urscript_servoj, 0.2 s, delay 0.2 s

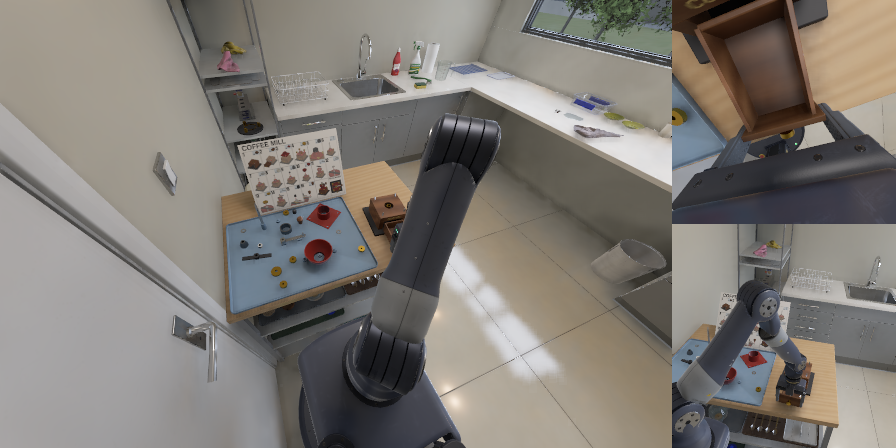R joints 45 47 95 -1 38 -36, 362 -303 42, -1 0 -100, -14 -99 0, 96. Torso joints 546. Base. Camera 12 123 748, 60 -24 -76, -38 -93 0
servoj([0.7821, 0.8244, 1.6594, -0.0148, 0.6646, -0.6259])
rq_move(33)
set_torso([0.546])
set_base([0.000, 0.000, 0.0000])

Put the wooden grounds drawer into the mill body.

servoj([0.7720, 0.8338, 1.6381, -0.0130, 0.6749, -0.6175])
rq_move(63)
set_base([0.000, 0.000, -0.0004])
